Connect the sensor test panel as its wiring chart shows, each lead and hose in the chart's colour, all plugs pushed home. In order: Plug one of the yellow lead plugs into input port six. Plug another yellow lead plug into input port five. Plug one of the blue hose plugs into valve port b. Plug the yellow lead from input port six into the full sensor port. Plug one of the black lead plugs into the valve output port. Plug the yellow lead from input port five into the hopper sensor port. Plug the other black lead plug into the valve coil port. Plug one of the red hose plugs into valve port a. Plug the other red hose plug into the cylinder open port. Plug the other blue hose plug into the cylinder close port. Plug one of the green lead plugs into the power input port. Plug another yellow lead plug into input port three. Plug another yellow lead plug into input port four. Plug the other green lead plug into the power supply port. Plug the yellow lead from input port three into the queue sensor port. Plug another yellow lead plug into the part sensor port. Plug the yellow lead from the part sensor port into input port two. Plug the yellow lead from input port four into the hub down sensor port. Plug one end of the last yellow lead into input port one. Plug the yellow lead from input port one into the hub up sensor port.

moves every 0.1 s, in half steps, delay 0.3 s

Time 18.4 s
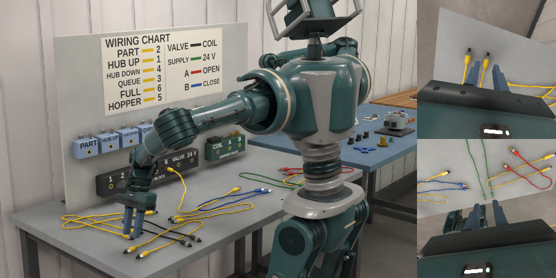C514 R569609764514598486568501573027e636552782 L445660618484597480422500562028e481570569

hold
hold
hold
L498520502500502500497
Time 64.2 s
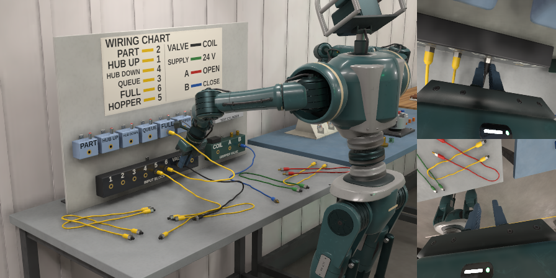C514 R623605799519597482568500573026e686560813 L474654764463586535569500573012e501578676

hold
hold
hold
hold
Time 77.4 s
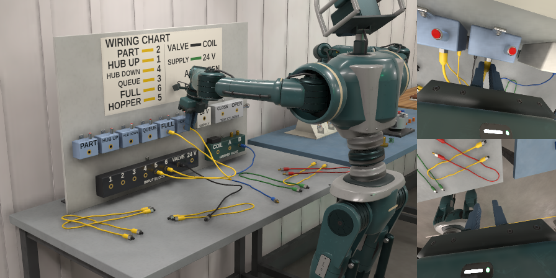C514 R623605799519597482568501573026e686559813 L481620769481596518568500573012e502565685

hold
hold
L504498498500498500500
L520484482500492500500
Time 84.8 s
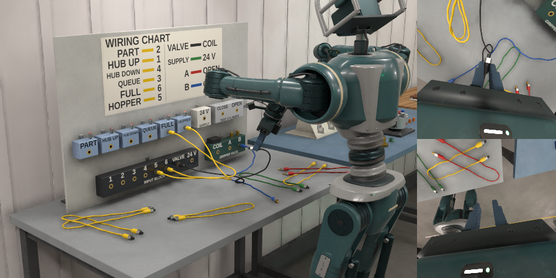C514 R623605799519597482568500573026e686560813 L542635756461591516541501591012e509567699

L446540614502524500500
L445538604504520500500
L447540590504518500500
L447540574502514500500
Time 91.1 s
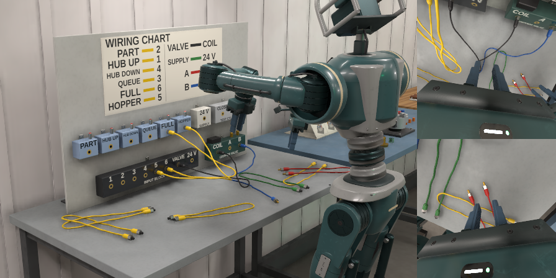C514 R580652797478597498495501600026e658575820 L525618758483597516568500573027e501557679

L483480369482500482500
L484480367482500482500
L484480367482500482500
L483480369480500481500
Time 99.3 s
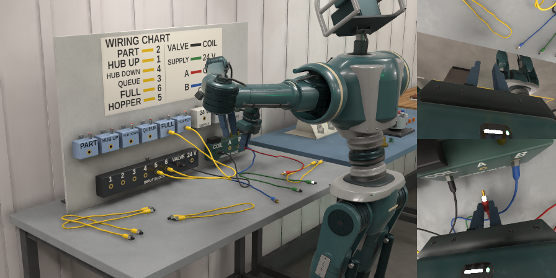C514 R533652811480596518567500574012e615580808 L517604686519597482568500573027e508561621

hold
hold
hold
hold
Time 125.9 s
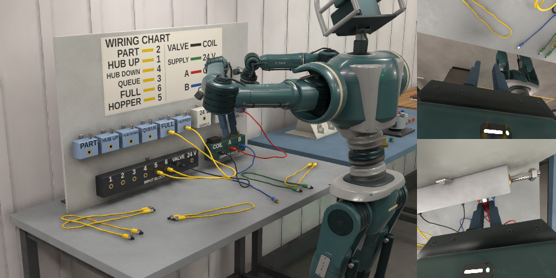C514 R534615828481597518568500573022e619563812 L517604686519597482568500573027e508561621

L486500484500498500500
R502496496500502500500 L472500468500494500500
R520484482500508500500 L459500453500492500500
R541472463500518500504 L452500446500490500500
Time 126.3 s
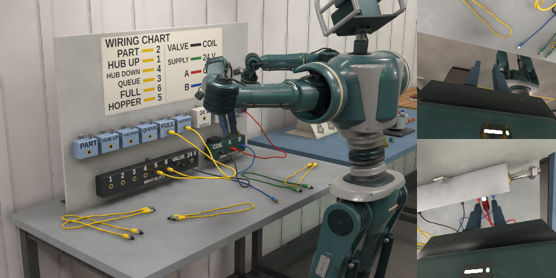C514 R534616828481597517568501573023e619563812 L516604685519597482568500573027e509561620

R562464437500536500500 L457500453500492500500
R573464414500554498500 L468500464500494502500
R564484401498572498500 L482500482
R544508401498584500500 L495500495
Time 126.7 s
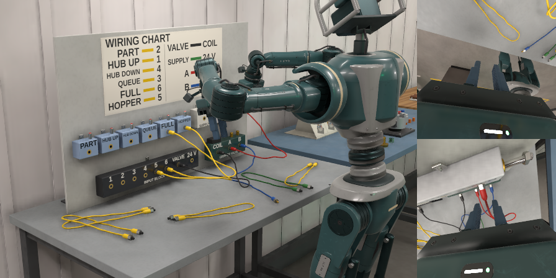C514 R542610820483596520578501563027e625560814 L507604675521597484563499578027e514564612

R526528402500592500500e452496478
R517538405500592498500
R513540405498590498500
R513540407498592500500
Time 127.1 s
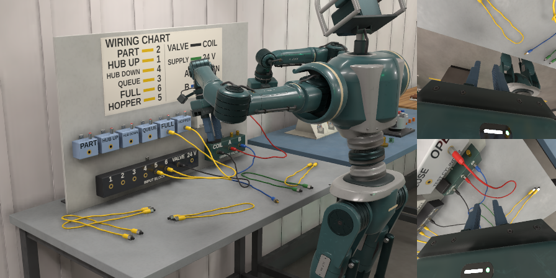C514 R552611800496597526599501510027e622557813 L505604673520597484562500578027e515565610

R511540407500592500500 L500500500
R511540405500592500500
R509540404500590500500
R509542404500592500500
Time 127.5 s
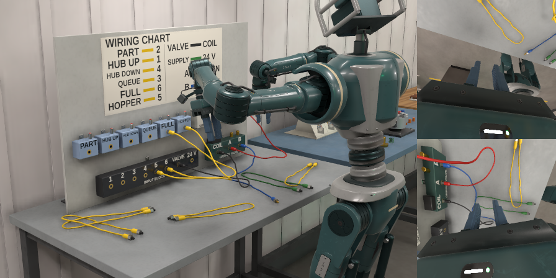C514 R554619780514597522585500447027e610561806 L505604673520597484562500578027e515565610

R509540404500592500500
R508540402498592502500
R506538402500590502500
R505538404500590500500
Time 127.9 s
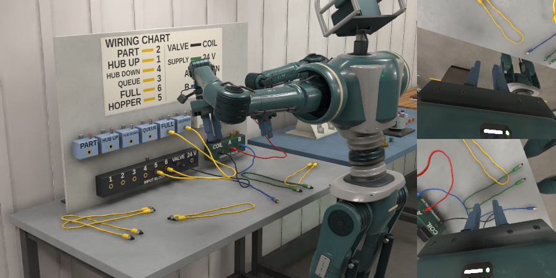C514 R556628760525596509534500406027e601569799 L505604673520597484562500578027e515565610

R505540404500590500500
R505540404498592500500
R503542406498592500500
R501546407500590500500
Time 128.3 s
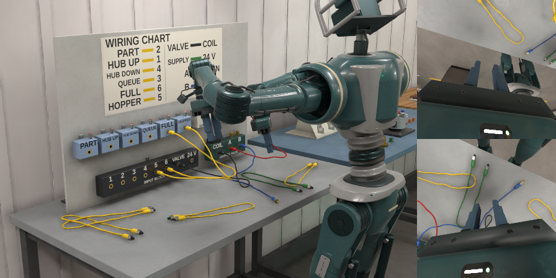C514 R556636739525597493470500405027e596577794 L505604673520597484562500578027e515565610

R502558418500586500500
R500570432500578500500
R501570460498556500500e502538484
R500560486498530500500
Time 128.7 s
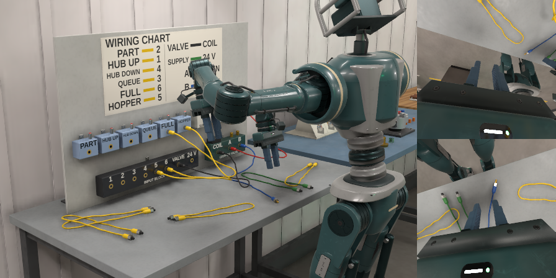C514 R556647720515597479418500442027e594585789 L505604673520597484562500578027e515565610

R498534500500512502500
R500512502
hold
R500500502
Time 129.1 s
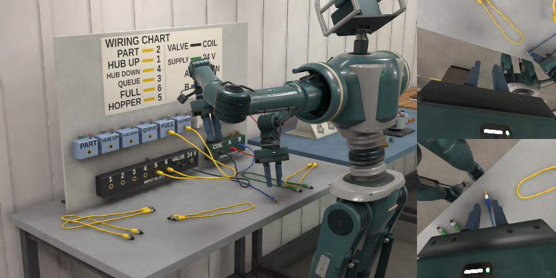C514 R556659715509597475406500467027e595592787 L505604673520597484562500578027e515564610

hold
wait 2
R498518502
R498534504
R500542504
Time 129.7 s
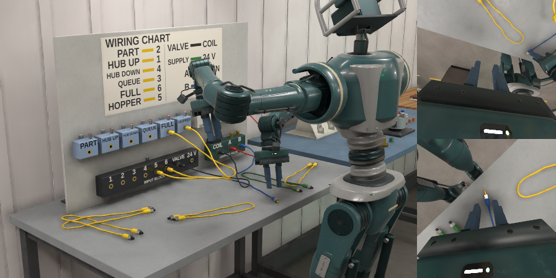C514 R556659715508597475406500467027e595592787 L505604673520597484562500578027e515564610

R500538502
R500532500
R500524500
R500514500
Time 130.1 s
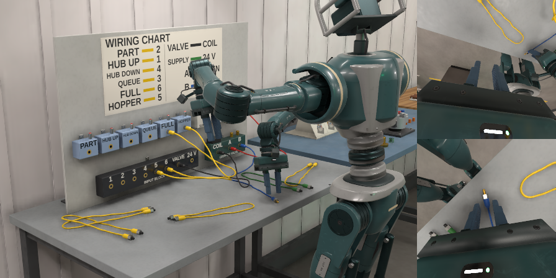C514 R556666716508597475406500467027e596595786 L505604673520597484562500578027e515564610

R500508500
R498504500
hold
R500500500
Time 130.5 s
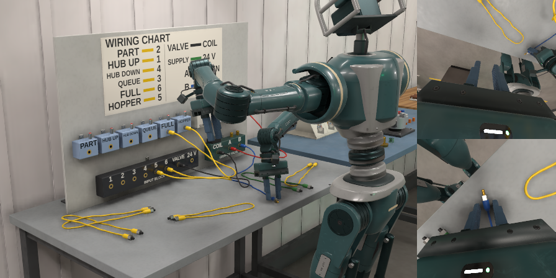C514 R556670716508597475406500467027e596597785 L505604673520597484562500578027e515564610

hold
hold
R500504500
R500506500
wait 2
R500502498
R500500496
hold
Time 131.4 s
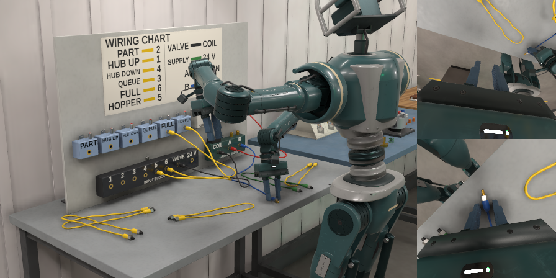C514 R556670716508597476406500467027e596597785 L505605673520597484562500578027e515564610

R500502498
hold
R500502500500500500472
hold
hold
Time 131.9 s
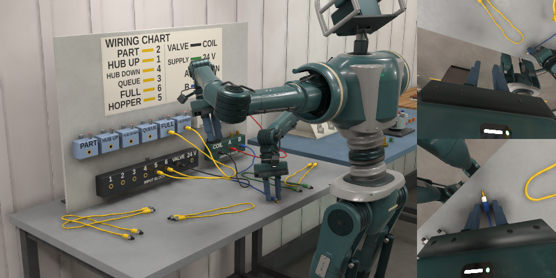C514 R556670715508597476406500467027e596598784 L505604673520597484562500578027e515564610

hold
hold
hold
hold
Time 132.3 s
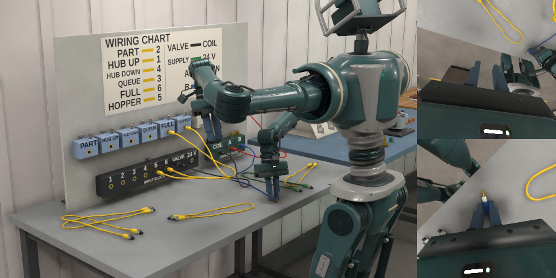C514 R556670715509597476406500467012e596597784 L505604673520597484562500578027e515564610

hold
R502474502500498500500
R509446507500492500500
R538434533500466500500
R571442559500438500500
R587458577500422498500
R589474581500414498500
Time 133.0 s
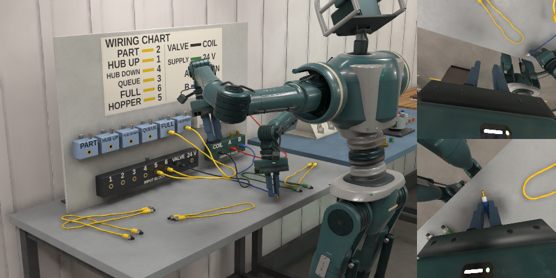C514 R557663717509597476407500462012e597592789 L505605673520597484562500578027e515564610

R579478584500410498500
R567474581500410498500
R553468581500410498500
R543464580502410498500
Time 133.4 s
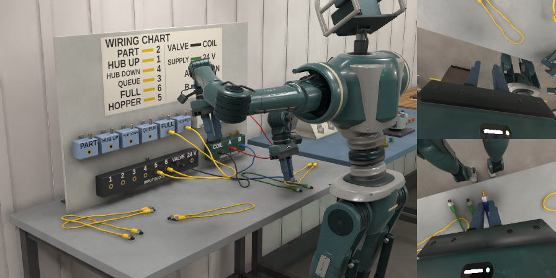C514 R575655732520597485443499418012e606584801 L505604673520597484562500578027e515564610

R527458576502412500500
R516454572500410500500
R502450567500412498500
R488444563500412498500
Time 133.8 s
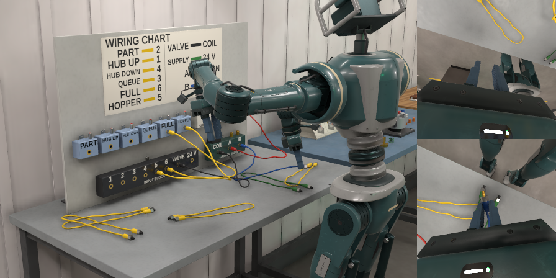C514 R586648748525597501504500400012e613574808 L505604673520597484562500578027e515564610

R471438555500410500500e517440508
R456434547500410500500e512440503
R442430543502410500500
R433428540500412500500
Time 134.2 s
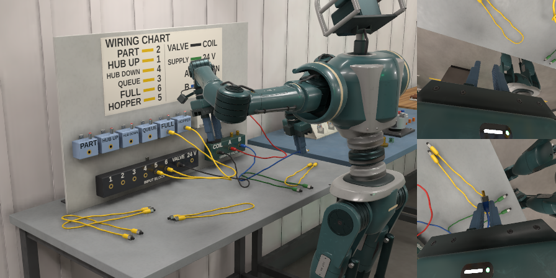C514 R585637762520597516563500422012e617563811 L505604673520597484562500578027e515565610

R427430540500412500500
R420432543500412500500
R407442551502414502500
R396454562502418502500
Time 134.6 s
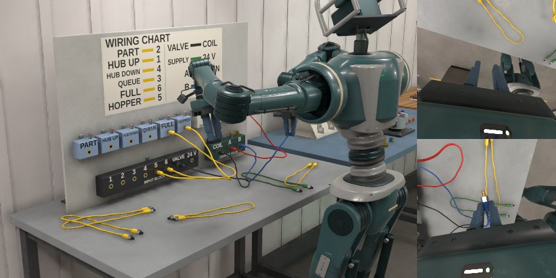C514 R573622771506597525597500476012e619553811 L505604673520597484562500578027e515565610

R389472569502426500500
R387486573502436500500
R393498570502446502500
R404506565502454502500
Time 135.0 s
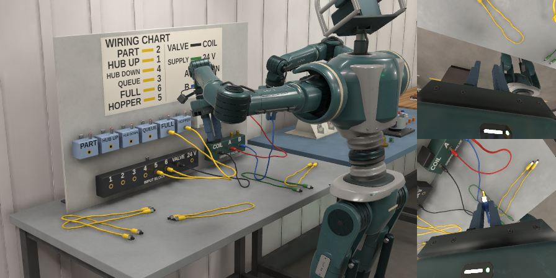C514 R554610783491597524594500535012e619551810 L505604673520597484562500578027e515565610

R418518559502466502500
R432528550502476502500
R449532540502486502500
R462530532502492502500
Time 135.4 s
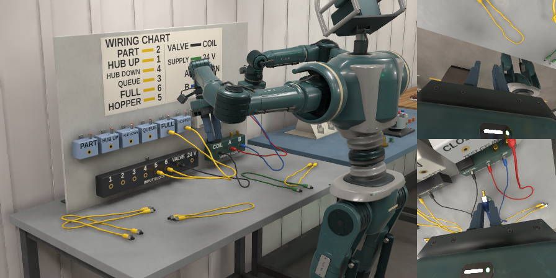C514 R533610798482596520574500567012e612555807 L505604673520597484562500578027e515565610

R480520518
R491508505500498500500
hold
hold
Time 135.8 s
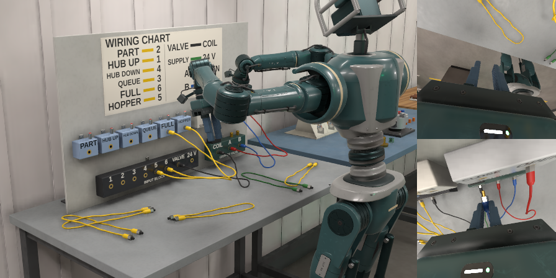C514 R523615806480596519568500574012e607560804 L505604673520597484562500578027e515565610

hold
hold
hold
hold
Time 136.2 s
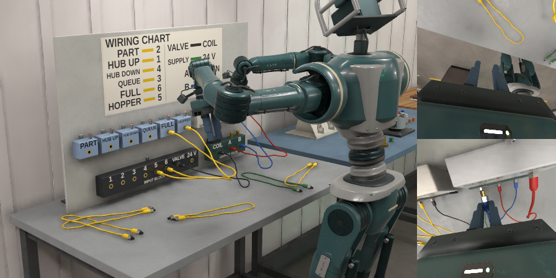C514 R522616806479596519567500574012e607560804 L505604673520597484562500578027e515565610

R499500510
R496500520
R492500519
R491500511
R491500507
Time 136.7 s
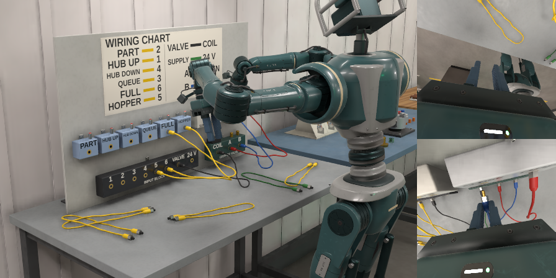C514 R522616807480596519567500574012e607560804 L505604673520597484562500578027e515565610

R493498505
R493500505
hold
hold
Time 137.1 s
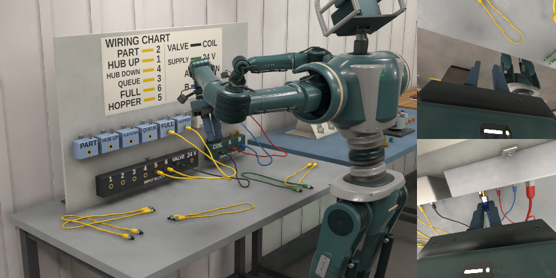C514 R521616810480596518567500574013e606561803 L505604672520597484562500578027e515565610

hold
R491500509
R486500514
R484500516
R484502516
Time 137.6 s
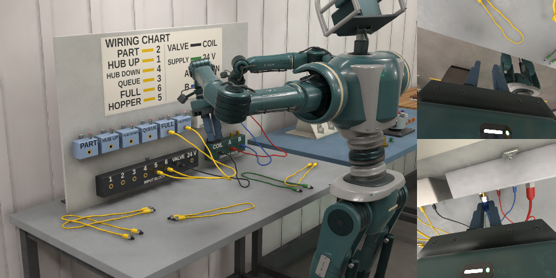C514 R520616810480596518567500574012e605561803 L505604672520597484562500578027e515565610

R484502514
hold
R498502504
R502502498
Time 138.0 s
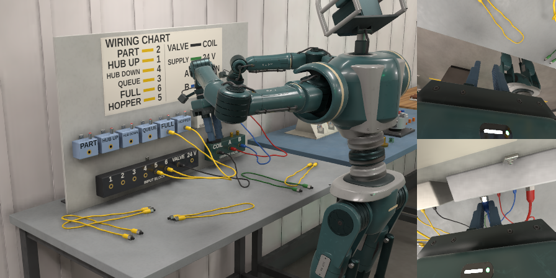C514 R519616812481597518567500574012e603561801 L506604672520597484562500578027e515565610

R504502497
hold
hold
R498500502
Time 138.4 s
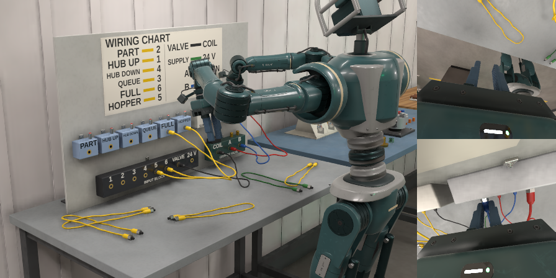C514 R519616812479596519567500574012e604561802 L505605673520597484562500578027e515565610

R493500505
R491500509
R489500511
R488502513
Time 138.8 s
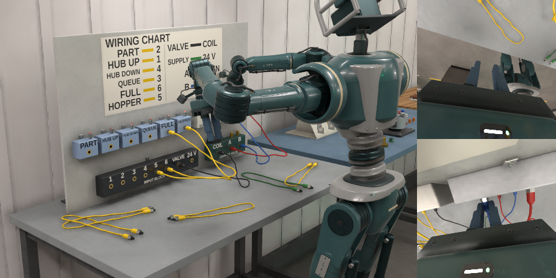C514 R519616812480596518567500574012e604561802 L505604672520597484562500578027e515565610

hold
hold
hold
R489502511
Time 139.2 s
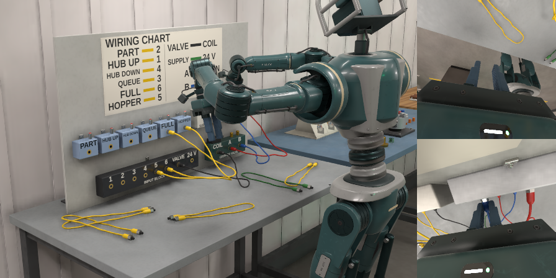C514 R519616812481597517567500574012e603561801 L506604672520597484562500578027e515565610

R491502507
R498502502
R504502497
hold
R504500497
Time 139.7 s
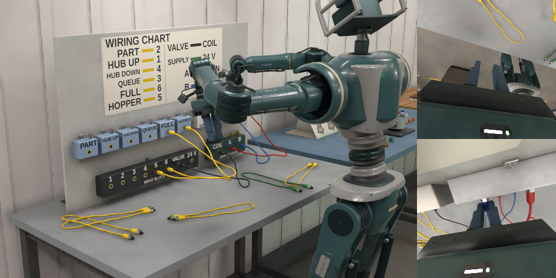C514 R519616812480596518567500574012e603561801 L505604672520597484562500578027e515565610

hold
hold
R504500497500500500511
hold
hold
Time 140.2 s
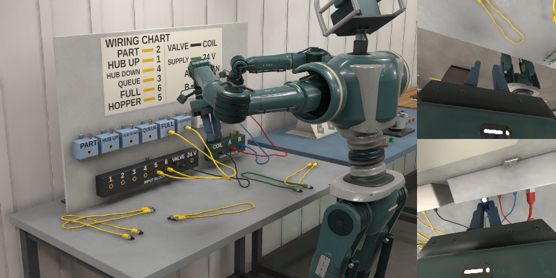C514 R519616812479596519567500574012e605561802 L505605673520597484562500578027e515565610

R500500500
R507490493496500498500 L509506509500490502500
R522470483495500493500 L525516527503470506500
R551452474491500489504 L543526545507450511500
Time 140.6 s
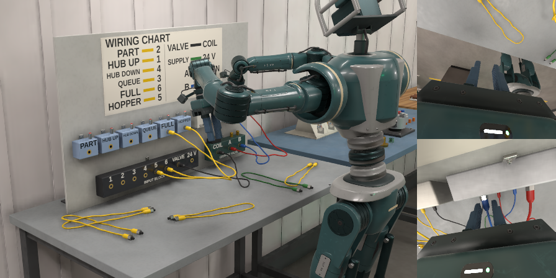C514 R519616811479596519567500574023e605561803 L505604673520597484562500578027e515565610

R584448470488502486500e554462533 L554534557506434515500
R610460475486502484500 L559538563506426517500
R623480484488500484500 L562540570504422519500
R624494493488500484500 L564540570502420520500e466486550
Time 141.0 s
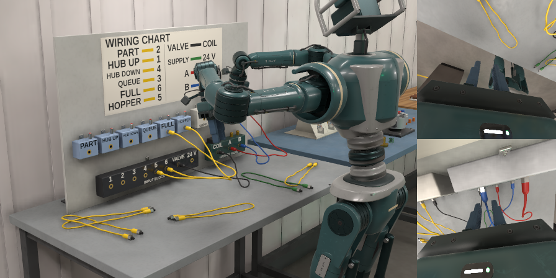C514 R527609807484598514567500574027e611555807 L511609679518598492540501592027e515565611

R624500495488500486500 L563540566498420520500e453484573
R619500496488500486500 L559538561496422520500e446486594
R617500496488500486500 L561540562494422517500e445490622
R615500496488502486500 L561538560492422515500
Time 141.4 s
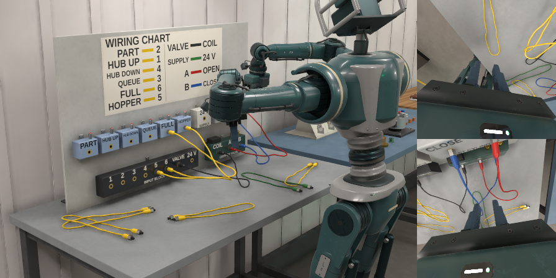C514 R551605803494600506568500574027e630553815 L525617693505600500485501599027e508563621

R622500494488502486500 L565538560488418515500
R632500494488500484500e604506506 L569540563484414514500
R636500494488500484500e609508499 L573542565482412512500
R635500496486500484500e610514491 L577544566481412510500
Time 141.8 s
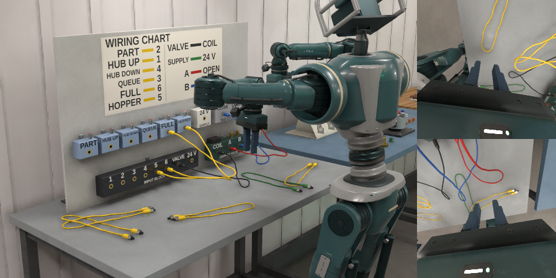C514 R579605801503600497568500573027e650555819 L539626707493599492428501570027e499562652

R627500495488500486500e603520484 L579544564479412506500
R615500496488500486500e593520479 L579542564480412502500
R595498495489500489500e577516477 L579542564480412500500
R575498497493500491500e563512477 L581546566480412496500
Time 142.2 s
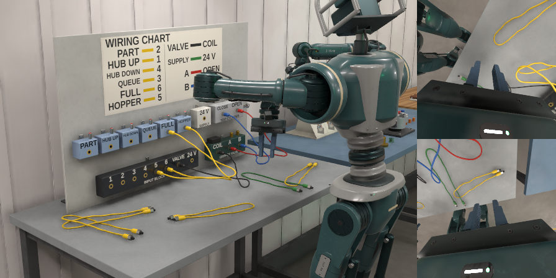C514 R604605800512599489568500573027e673558817 L553634719495597476402500522027e503567685

R545500497495500493500 L575558561481416492500
R518500498 L564572554483422490500
L540572533489442493500
L517564512497466496500
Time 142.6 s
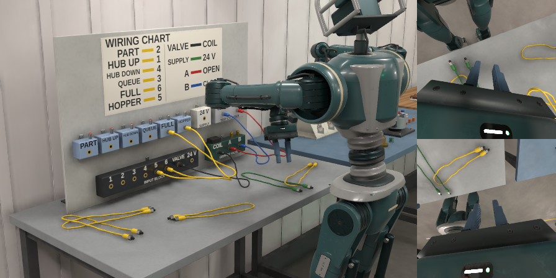C514 R622605799518597483568501573027e686561813 L570644733516592464409500459027e511579700

L502542502500484498500
hold
L498502500
hold
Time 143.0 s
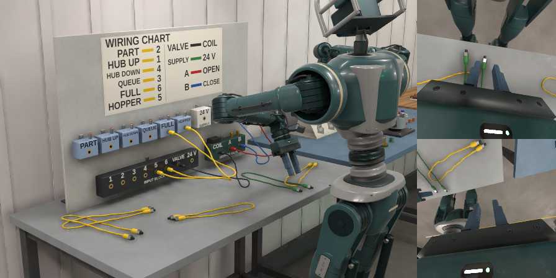C514 R623605799519597482568500573027e686561813 L578658738533588466429499429027e514589701

hold
L502518498500496500500
L506536499500492500500
L504542498
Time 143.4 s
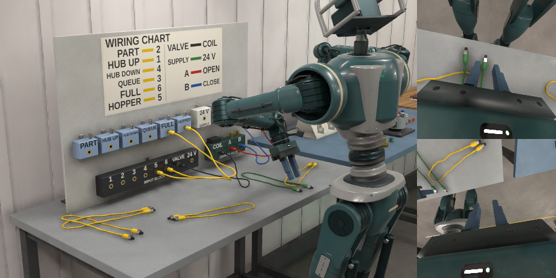C514 R623605799519597482568500573027e686561813 L577659738533588467430500429027e514589700

L502538500
L500532500500498500500
L500524500
L500516500
